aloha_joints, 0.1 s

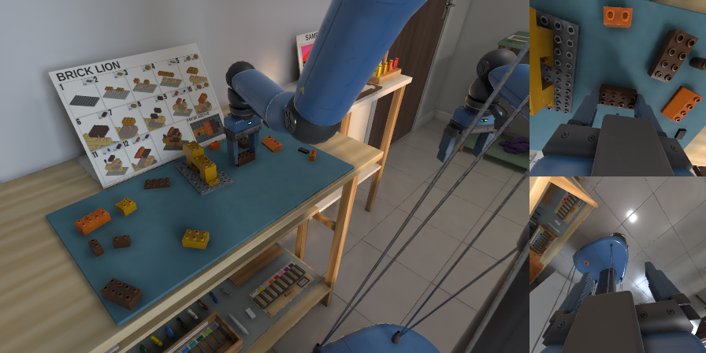R joints 12 -30 132 0 -102 0, 246 -252 92, 0 0 -100, -21 -98 0, 94. L joints 1 19 72 0 -90 18, 550 227 31, 0 0 -100, 33 -94 0, 63. Torso joints 806. Camera -216 516 539, 74 -34 -58, -41 -91 2
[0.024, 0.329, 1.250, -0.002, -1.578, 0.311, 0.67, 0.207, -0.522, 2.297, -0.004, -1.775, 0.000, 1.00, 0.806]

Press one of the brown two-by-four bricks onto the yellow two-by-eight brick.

[0.023, 0.329, 1.252, -0.002, -1.581, 0.312, 0.56, 0.207, -0.522, 2.297, -0.004, -1.775, -0.001, 1.00, 0.806]
